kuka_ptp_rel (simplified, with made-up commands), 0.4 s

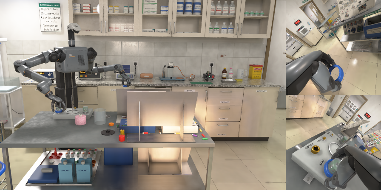R joints -15 76 -10 112 91 -42 -41, 433 -383 65, 0 -1 -100, 67 74 -1, 62, tips 17 8 124, 27 86 125, 6 85 125, -13 41 59. L joints -44 19 41 129 55 -66 -19, 240 545 113, -1 0 -100, -99 -16 1, 50, tips 16 -13 123, 27 -80 125, 6 -79 124, -14 -43 56. Torso joints 768. Base. Camera 2199 -1277 656, -66 71 -24, 73 68 2

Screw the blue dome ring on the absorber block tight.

R: PTP_REL {A1 18.78, A2 -6.42, A3 -7.34, A4 -14.63, A5 10.97, A6 -30.74, A7 -39.64}
R: GRIP(63.1)
R: SET_index({index_x 0.2, index_y -1.1, index_z 0.0})
R: SET_ring({ring_x 0.2, ring_y -0.2, ring_z 4.4})
L: PTP_REL {A1 -0.07, A2 -0.03, A3 0.13, A4 -0.09, A5 0.23, A6 0.05, A7 -0.19}
L: GRIP(34.6)
